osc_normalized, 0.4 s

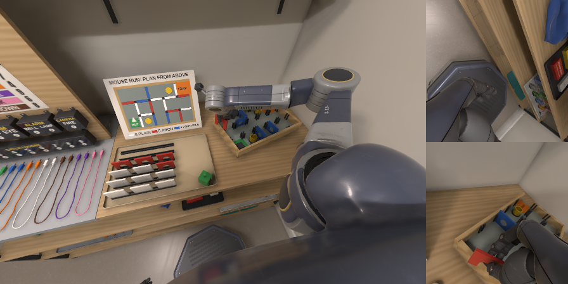R 535 -280 999, 20 9 -98, 40 -92 0, 4, tips 15 37 124, 24 55 126, 7 56 126, -10 40 64, -22 39 58. L 98 251 686, 6 -99 -14, -40 -15 90, 96, tips 15 12 123, 21 -106 124, 4 -106 125, -13 -107 122, -28 -104 102. Base. Head -25 52. Camera 100 -32 1466, 55 -26 -79, -42 -91 0

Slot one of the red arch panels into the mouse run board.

[-0.087, -0.704, -0.006, 0.004, 0.003, -0.359, 1.00, 0.000, 0.000, 0.000, 0.000, 0.000, 0.000, 0.000, 0.000, 0.000, 0.000, 0.000, 0.000, 0.000, 0.000, 0.000, 0.000, -0.002, 0.001, 0.000, 0.000, 0.000, -1.00, 0.000, 0.000, 0.000, 0.000, 0.000, 0.000, 0.000, 0.000, 0.000, 0.000, 0.000, 0.000, 0.000, 0.000, 0.000, 0.000, 0.000, 0.000, 0.000, 0.000]
